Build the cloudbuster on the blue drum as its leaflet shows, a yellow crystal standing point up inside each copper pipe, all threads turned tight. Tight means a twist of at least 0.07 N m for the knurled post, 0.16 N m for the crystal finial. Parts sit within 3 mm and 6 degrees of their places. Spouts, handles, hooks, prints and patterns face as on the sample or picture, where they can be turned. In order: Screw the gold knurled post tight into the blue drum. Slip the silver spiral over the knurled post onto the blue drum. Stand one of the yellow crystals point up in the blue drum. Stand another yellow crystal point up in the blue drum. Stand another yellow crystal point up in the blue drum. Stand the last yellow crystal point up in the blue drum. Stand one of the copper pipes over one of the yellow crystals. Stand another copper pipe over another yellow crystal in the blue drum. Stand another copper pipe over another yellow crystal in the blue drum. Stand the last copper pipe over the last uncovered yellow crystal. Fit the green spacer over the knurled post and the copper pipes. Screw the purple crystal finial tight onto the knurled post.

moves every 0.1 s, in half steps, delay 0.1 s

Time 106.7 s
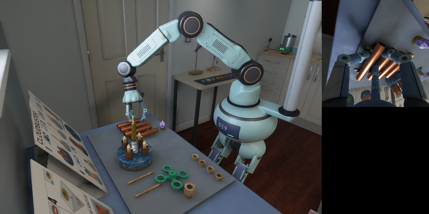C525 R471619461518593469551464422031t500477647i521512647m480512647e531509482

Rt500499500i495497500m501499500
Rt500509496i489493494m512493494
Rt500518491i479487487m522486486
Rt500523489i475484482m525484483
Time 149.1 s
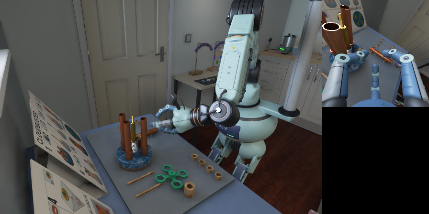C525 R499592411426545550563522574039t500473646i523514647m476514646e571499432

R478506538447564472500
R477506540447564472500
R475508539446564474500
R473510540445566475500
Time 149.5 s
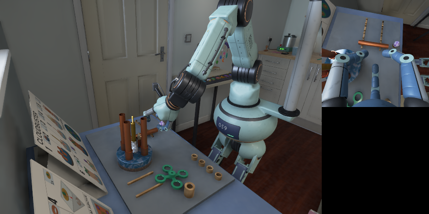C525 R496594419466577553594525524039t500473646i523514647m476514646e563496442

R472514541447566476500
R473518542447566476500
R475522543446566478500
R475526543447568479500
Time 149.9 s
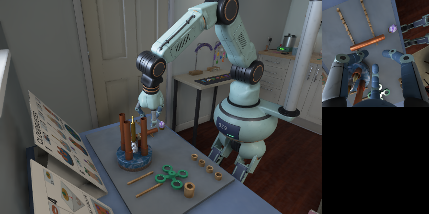C525 R491598427502597525595506468039t500473646i523514647m476514646e553495454

R478530543450568478500
R482538543454568480500
R486540536462558485500
R493540521477536492500
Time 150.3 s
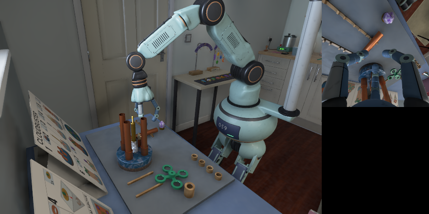C525 R486605435519597482566474429039t500473646i523514647m476514646e545496467

R499532506491514495500
R502518501
R500506500
hold
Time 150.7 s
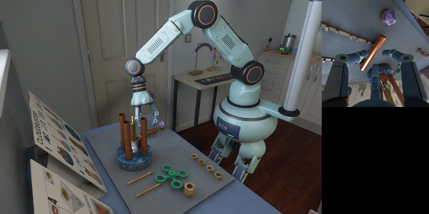C525 R485611438519593469552464423039t500473646i523514647m476514646e541499471

hold
hold
R503510495
R506520490501500503500
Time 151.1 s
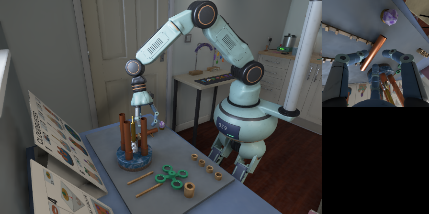C525 R486611438519593469552464423039t500473646i523514647m476514646e541499471

R507526488
R508526491
R505522491
R504518493
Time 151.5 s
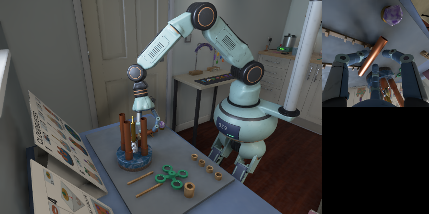C525 R487617436518594470552465422039t500473646i523514647m476514646e540501469

R502510497
hold
hold
Rt500505500i496497500m504498500
hold
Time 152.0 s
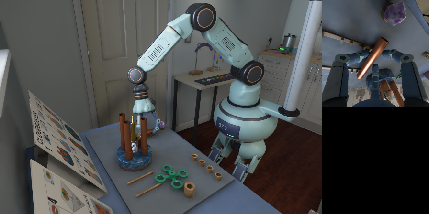C525 R487619435518594470552465422039t500473646i523514647m476514646e539502469

Ri496497500m504498500
Rt500499500i496498500m504498500
Ri496498500m504498500
Ri495497500m504498500
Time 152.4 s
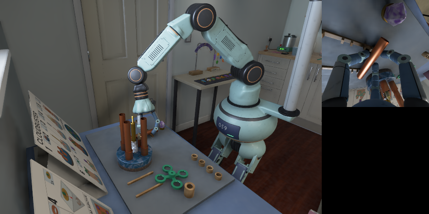C525 R487619435518594470552465422030t500475647i519511647m481511646e539502469

Ri495497500m504497500
Ri495497500m504497500
Ri495497500m504497500
Ri495496500m505497500
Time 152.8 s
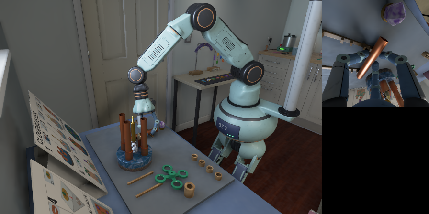C525 R487619435518594470552465422025t500474647i515509647m485509647e539502469

Ri494496499m505497500
Ri494495499m500500499
Ri494495499m499500499
Ri494495499
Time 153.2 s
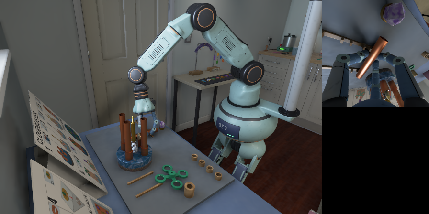C525 R488618435518594470552465422020t500473647i510508648m488508647e540502469

Ri495494499
Rt500507498i493493495m507495497
Rt500516494i482486486m518489489
Rt500525488i473481475m527483480
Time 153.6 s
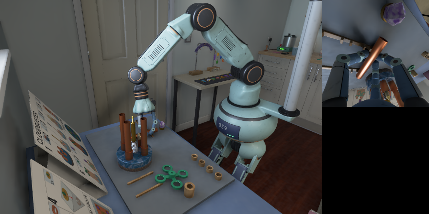C525 R488619435518594470552465422016t500474647i506507647m489507646e539502469

Rt500527486i474480475m525484480
Rt500527486m525484479
Ri475481477m524484480
Rt500524488i478482480m522485483
Rt500525487i477481478m523485481
R500488500t500526486i476480477m524484480
R500468500
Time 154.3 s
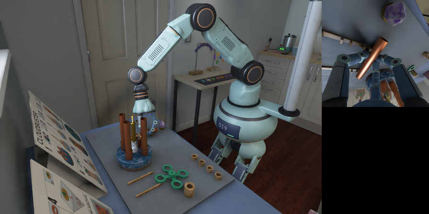C525 R487619435518594470552465422011t500476646i503506645m493506644e539502469

R507454492495514493500t500524488i478482480m522485483
R518450480486536480500t500519491i484484486m516488488
R523450472478552469500
R521454468472562464500t500521491i483483485m518488487
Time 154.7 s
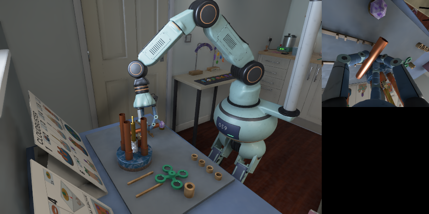C525 R489610433520591463540458418011t500476646i504506645m493506644e543498470

R513458469471568458500t500524489i480482482m521486484
R505460471470568455500t500526487i477481479m523485481
R497460473469566454500t500528486i476480478m524484480
R490458473467564453500t500527487i474481475
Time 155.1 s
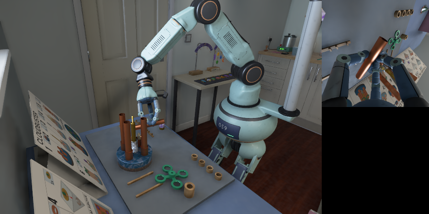C525 R492600425520574436484438423011t500475646i504506645m493506644e544495474

R484460475468560452500
R482460476464558450500
R477458475463556449500
R474456476461554448500
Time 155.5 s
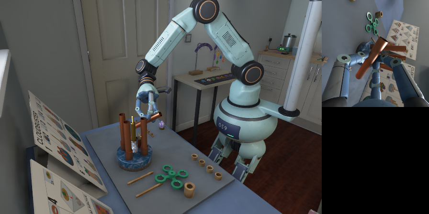C525 R489590419507551414432440459011t500475646i503506645m493506644e544495477

R474456473457552446500
R475456472455548446500
R476458473454544448500
R482464476456540452500
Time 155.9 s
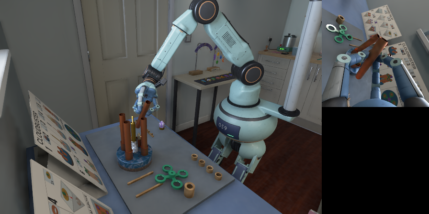C525 R482580413486523404405469507011t500475646i503506645m493506644e544495477

R489482480465528464500
R495506488480514482500
R498518496492506493500t500524489i476482479m521486483
Rt500519492i481485485m516489489
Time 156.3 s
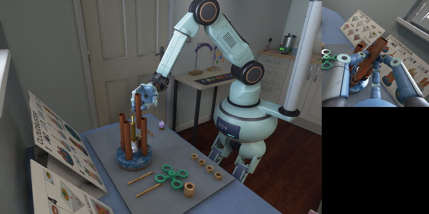C525 R479576408469506405405500531011t500475646i503506645m493506644e543497473

hold
Rm516489488
hold
Rt500520491
hold
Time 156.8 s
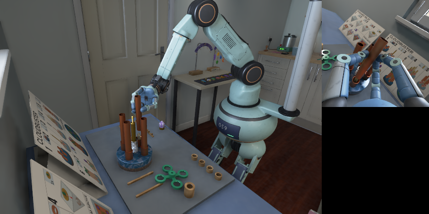C525 R479577409468505405405501532011t500475647i503506646m493506644e542498473

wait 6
R499502497499500502500
R499504495495500504500
R497506494
R498508496
